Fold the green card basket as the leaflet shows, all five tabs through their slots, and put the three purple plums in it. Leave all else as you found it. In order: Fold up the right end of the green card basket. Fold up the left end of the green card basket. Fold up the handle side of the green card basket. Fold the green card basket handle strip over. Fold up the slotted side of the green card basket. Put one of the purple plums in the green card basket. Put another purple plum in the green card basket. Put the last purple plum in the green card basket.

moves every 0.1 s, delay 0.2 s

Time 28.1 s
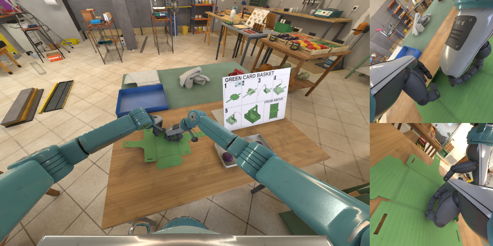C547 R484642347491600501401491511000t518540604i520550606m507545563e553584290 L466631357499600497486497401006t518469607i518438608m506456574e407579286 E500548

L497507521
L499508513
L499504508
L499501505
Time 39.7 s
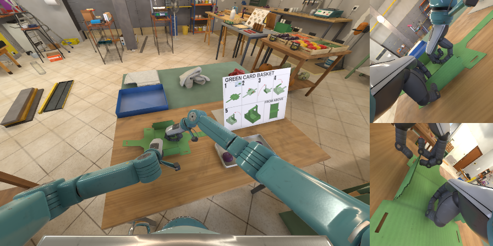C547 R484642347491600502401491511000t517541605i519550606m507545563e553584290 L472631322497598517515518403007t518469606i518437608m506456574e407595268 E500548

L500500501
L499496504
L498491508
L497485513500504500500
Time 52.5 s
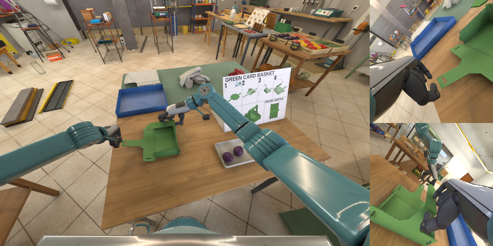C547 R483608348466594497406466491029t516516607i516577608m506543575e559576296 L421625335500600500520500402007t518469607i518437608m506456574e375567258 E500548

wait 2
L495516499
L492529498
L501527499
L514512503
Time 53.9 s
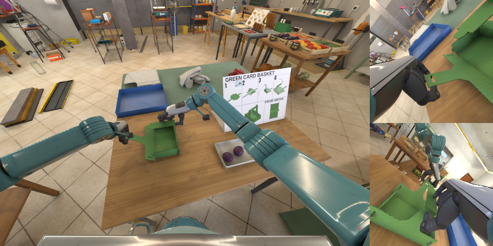C547 R483608348466594497406466491029t516516607i516578608m506543575e559576296 L434619338502600500520500402007t517469607i518437608m506456574e381571265 E500548

Rt500501500i500499500 L531490507502500486500
L528495506503500486500
L522497505503500489500
L516497504502500493500e505502504
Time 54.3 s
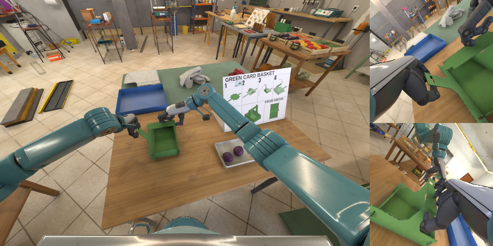C547 R483608348466594497406466491029t516516607i516578608m506543575e559576296 L448612341518598503520500402007t517469606i518437608m506456575e385573270 E500548

L509499502
hold
hold
hold
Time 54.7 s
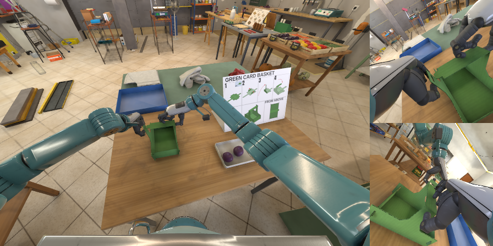C547 R483608348466594497406466491029t516517607i516577608m506543575e559576296 L454611342527596506520500402007t517469606i518437608m506456575e387575271 E500548

Lt501500500
Rt500500499
L499500500
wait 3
Ri500501500 L501500500
Rt499499500 L502500500
L503500500
Ri500499500 L504499501
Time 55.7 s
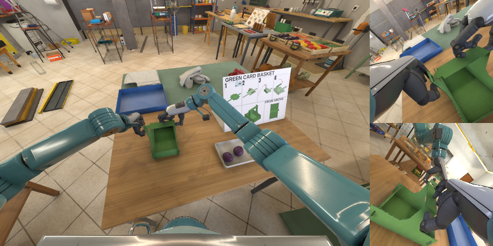C547 R483608348466594497407466491028t516517607i516577608m506543575e559576296 L454611342527596506520500402007t518469606i518437608m506456575e387575271 E500548

Ri500499500 L505499501
L506499501t500501500
L506499501
L507500501i500501500
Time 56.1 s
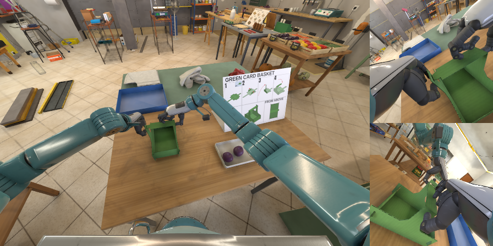C547 R483608348466594497406466491029t515516607i516577608m506543575e559576296 L455611342527596506520500402007t518469606i518437608m506456575e388576272 E500548

Rt501500500 L507500502
L507500502
Rt501501499 L507500501t501500500
L507500501
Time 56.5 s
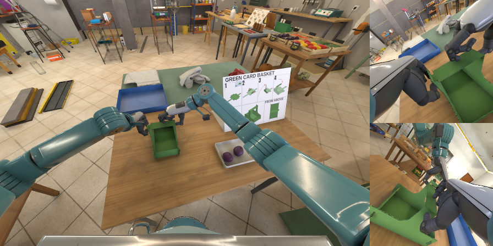C547 R483608348466594497406466491030t515516607i516577608m506543575e559576296 L457611343527596506520500402007t517469606i518437608m506456575e390577273 E500548

L507500501
L505500501t502500500
hold
Rt500501499 L503500500
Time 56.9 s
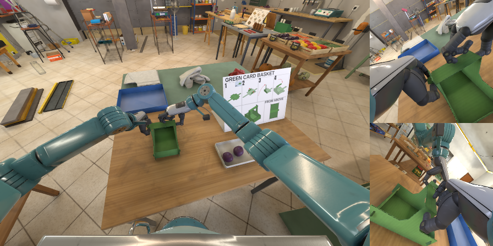C547 R483608348466594497406466491029t516516607i516577608m506543575e559576296 L460611343527596506520500402007t517469606i518437608m506456575e392577275 E500548

hold
Lt503500501
hold
R500495500t499502499 L497500499
R504482501 L484499496
R514476499501502499500 L471495494
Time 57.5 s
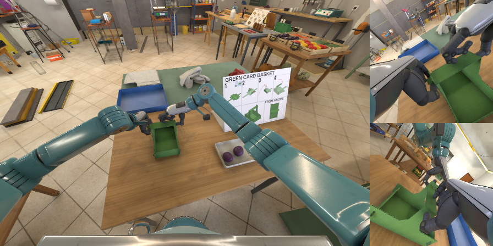C547 R484608348466594497406466491029t516516607i516577608m506543575e559576296 L460611343527596506520500402007t517469606i518437608m506456575e392577275 E500548

R530486491504508497500t500499500e542510490 L468488493t500499500
R542499484507512496500e557521479 L473482494t499500500
R548504480508514496500e560522471 L475479495t498500500
R548505480508514496500e555517467 L474480495
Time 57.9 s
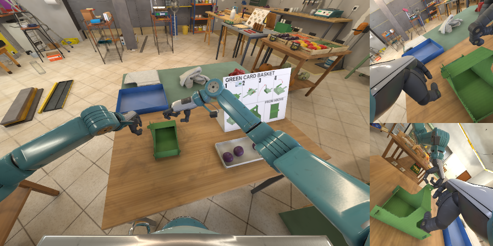C547 R492602346469595503405469496028t516517606i516577608m506543575e568577295 L449608341527596506520500402007t519469607i518437608m506456575e385573269 E500548

R546506481509514496500e551512465 L472479494
R546509481509513496500 L476482495
R547512481508513496500 L487490497
R541511484507512496500
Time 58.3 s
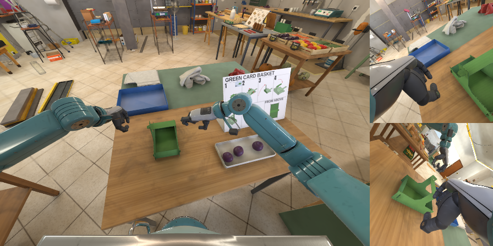C547 R512604339477595521404474513028t516517607i516577608m506543575e591584281 L438599339527596506520500402007t517469607i518437608m506456575e377565264 E500548

R523506491 L500500500
R507502497
hold
hold
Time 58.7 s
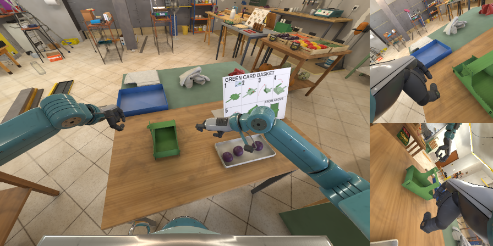C547 R526607334485594531406477523028t516517607i516577608m506543575e605586268 L436597338527596506520500402007t517469607i518437608m506456575e375562262 E500548

R500500500500500500500
Rt501499502i500502503m500500501
Rt502494510i500509512m499502515
Rt502485516i502520517m498517537
Rt498477514i503524512m498548547
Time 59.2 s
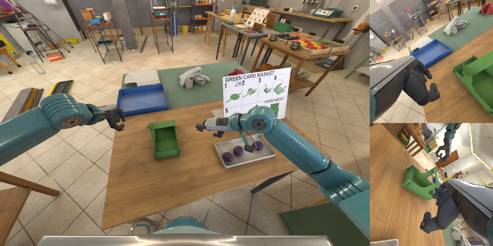C547 R526607334485594531405477523029t516517607i516578608m506543575e605586267 L436597338527596506520500402007t517469607i518437608m506456575e375562262 E500548

Rt498479507i505514505m499558533
Rt500487501m500539513
Rt499494499i502502500m500522501
Rt499497499i501503499m500509499
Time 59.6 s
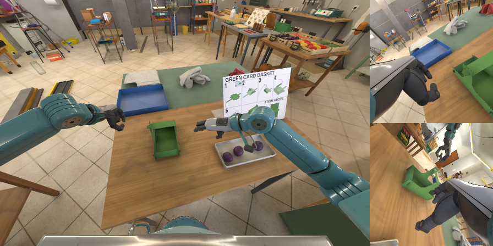C547 R526607334485594531405477523075t516497624i518602625m504573621e605586267 L436597338527596506520500402007t517469607i518437608m506456575e375562262 E500548

hold
R506501498501501499500t500503501i500495501m500497499
R524505492504504498500t500509501i500489501m500490500
R541510487508506497500t500515501i500486501m500488500
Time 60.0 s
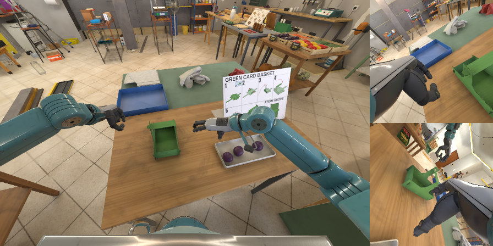C547 R526607334485594531405477523096t515488623i521605624m504606625e605586267 L436597338527596506520500402007t517469607i518437608m506456575e375562262 E500548

R548513484509507496500t500513500i500489500m500488500
R548515484509507496500t500505501i500498500m500498500
R547517484509507496500t500501500i500501500m500499500
R547519485509507496500t500502500i500501500m500499500
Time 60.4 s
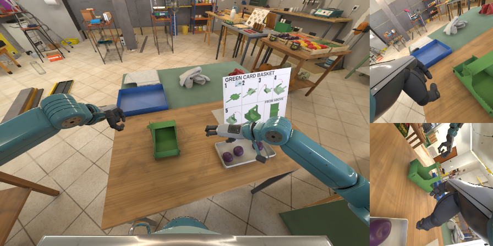C547 R540611330491591540406478528075t515502624i521591626m504593625e616582255 L436597338527596506520500402007t517469607i518437608m506456575e375562262 E500548

R547520485509507497500t500517499i500490500m500494500
R540518487508506497500t501531496i500481499m500489499
R523511492t500498500i500501500m500499500
Ri500507499m500502500
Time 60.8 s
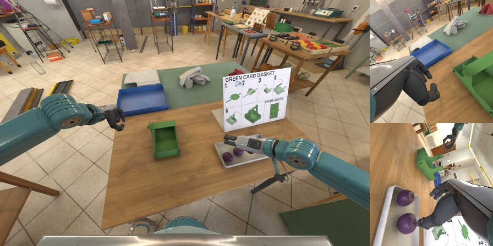C547 R560618323500585552409479535067t515507625i521589626m504591625e628571237 L436597338527596506520500402007t517469607i518437608m506456575e375562262 E500548

Ri500509500
Rm500501500
Ri500501500
R500507502
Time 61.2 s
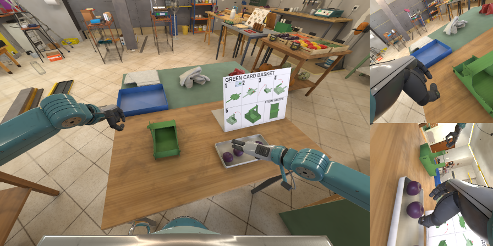C547 R566621321503583556409479536065t515508625i521587625m504588625e630567233 L436597338527596506520500402007t517469607i518437608m506456575e375562261 E500548

R501517505
R501521506
R501519505
R501516504
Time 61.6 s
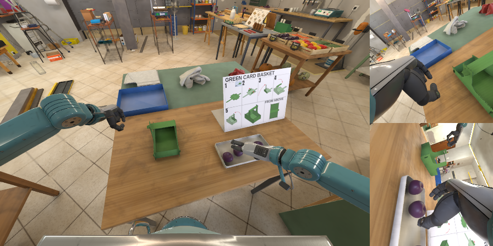C547 R566624322503583555409479536068t515506625i521588625m504589625e629569233 L436597338527596506520500402007t517469607i518437608m506456575e375562262 E500548

R500514503
R500510502
hold
hold
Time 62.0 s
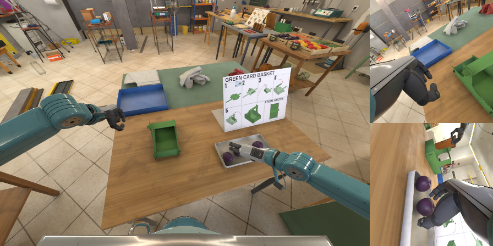C547 R566631324503583555409479536068t515505625i521588625m504589625e627573235 L436597338527596506520500402007t517469607i518437608m506456575e375562262 E500548

R500500500i500498500m500499500
Rt500505500i500493500m500493500
Rt500511500i500488500m500488500
Ri500488500m500488500
Rt500510500i500488500m500488500
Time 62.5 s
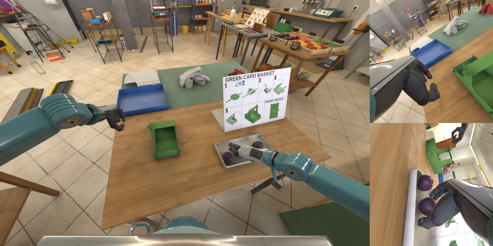C547 R566632324503583556409479536065t515506625i521586625m504587625e627573235 L436597338527596506520500402007t517469607i518437608m506456575e375562262 E500548

Rt500510500i500489500m500488500
Rt500510500i500495500m500495500
Rt500501499i500499499m500500499
Rt500505499i500497499m500500499
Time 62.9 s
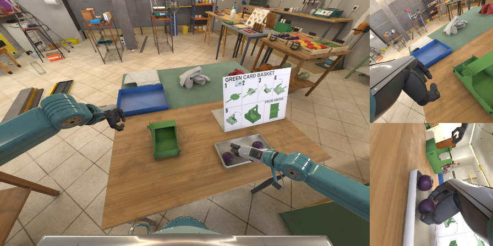C547 R566632325503583556409479536040t515517625i521572626m504572625e627573235 L436597338527596506520500402007t517469607i518437608m506456575e375562262 E500548

Rt501508498i500493499m500498499
Rt501509498
R500490498t501508499m500496500
R499477494
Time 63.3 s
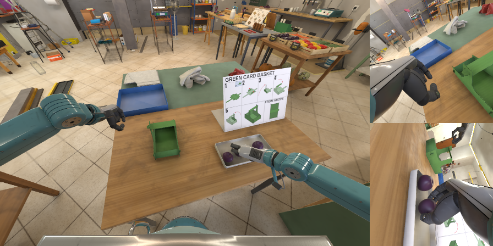C547 R566632324503583556409479536039t515518625i521572625m504572625e627573235 L436597338527596506520500402007t517469607i518437608m506456575e375562262 E500548

R492471493501500500500e502497491
R482473495e494511492
R468480499502501500500t500509499i499494499e482531497
R456485503504502500500t500511499i499493499e469547503
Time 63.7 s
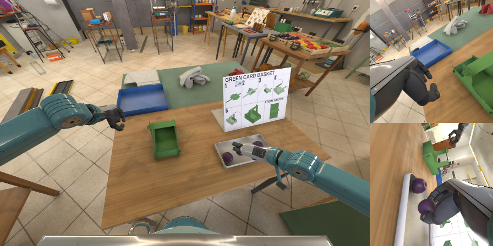C547 R565625323503583556409479536038t515518624i522571626m504570626e628571233 L436597338527596506520500402007t517469607i518437608m506456575e375562262 E500548

R448488505505503500500t500511498i499493498m500497499e457554507
R446489505505503500500
R445490504505503500500
R445492504505503500500
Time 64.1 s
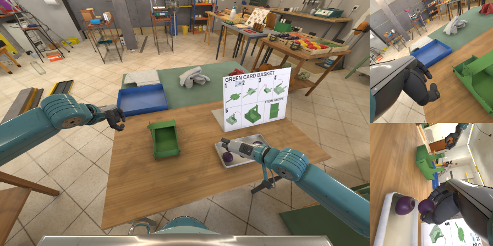C547 R549618324505580559410478538037t515518625i521571626m504570626e616588234 L436597338527596506520500402007t517469607i518437608m506456575e375562261 E500548

R445493505504502500500
R445494505504502500500
R444495504505502500500
R444497504505503500500
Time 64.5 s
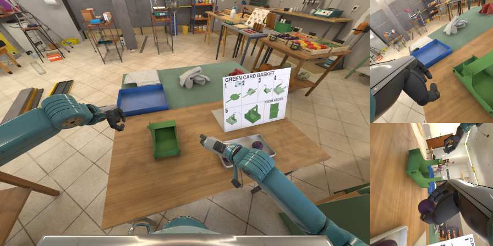C547 R526614326508576564412475540037t515519624i521570625m504570625e593605239 L436597338527596506520500402007t517469607i518437608m506456575e375562262 E500548

R445498505504503500500e455507517
R445499505504502500500e464501524
R445500505505502500500e461499518
R445501504505502500500
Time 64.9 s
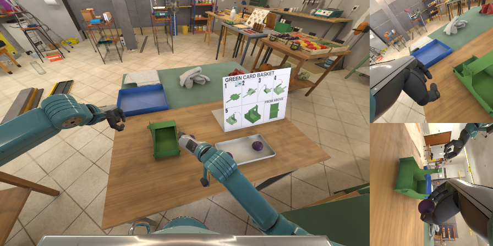C547 R503613328511572568413473542037t515519624i521570625m504570625e570611245 L436597338527596506520500402007t517469607i518437608m506456575e375562262 E500548

R460500502
R482500500501500500500
hold
hold
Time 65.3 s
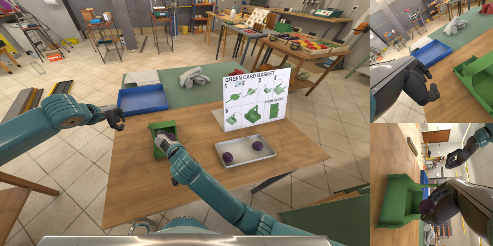C547 R482613330513568572414471543037t515519624i521570625m504570625e554610249 L436597338527596506520500402007t517469607i518437608m506456575e375562262 E500548

hold
R499514509
R498527517
R497530523e501497512
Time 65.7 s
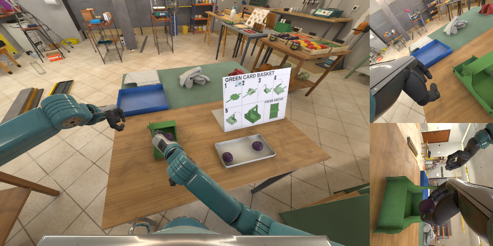C547 R481613330513568572414471543037t515519624i521570625m504570625e553610249 L436597338527596506520500402007t517469607i518437608m506456575e375562262 E500548

R495524525e503494521
R495521527e500492524
R495519529e498490525
R495517528e499488528
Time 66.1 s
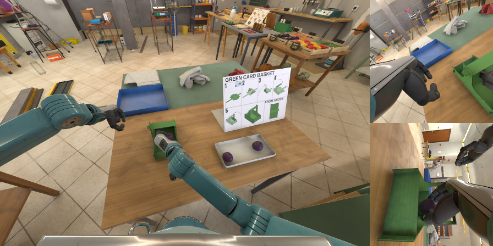C547 R480623339513568572414471543037t515519624i521570625m504570625e553609254 L436597338527596506520500402007t517469607i518437608m506456575e375562262 E500548

R495515525e500487529
R497512520e499489522
R498508514t500508499i500495499e498491515
R498504507t500503500i500498500m500499500e499495508
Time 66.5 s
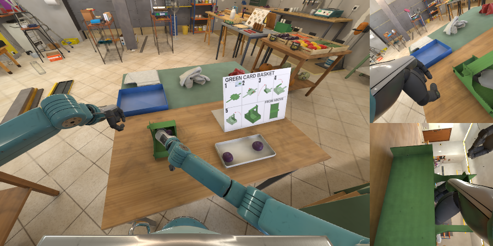C547 R478631351513568572414471543037t515519624i521570625m504570625e552604265 L436597338527596506520500402007t517469607i518437608m506456575e375562262 E500548

Rt500499500i500501500m500501500
Rt501499500m500501500
Rt501498500i500502500m500502500
Rt501498500i500502500m500502500
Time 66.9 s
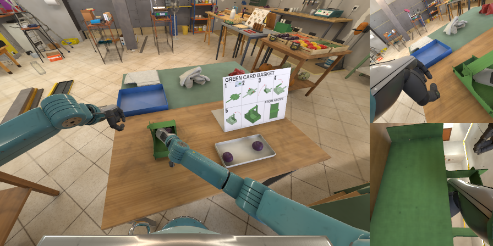C547 R477633355513568572414471543038t514518624i521571625m504571626e552602270 L436597338527596506520500402007t517469607i518437608m506456575e375562262 E500548

Rt500495500i500507500m500507500
Rt500495500i500508500m500510500
Rt500497500m501507500
hold
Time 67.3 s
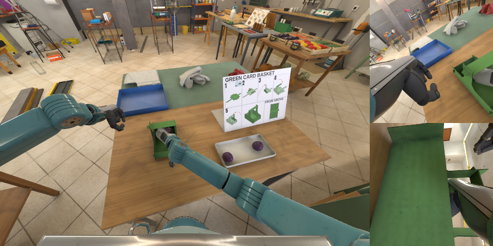C547 R477633354513568572414471543045t515515624i521575625m503574626e552602269 L436597338527596506520500402007t517469607i518437608m506456575e375562262 E500548

hold
hold
R501496494
R503491486
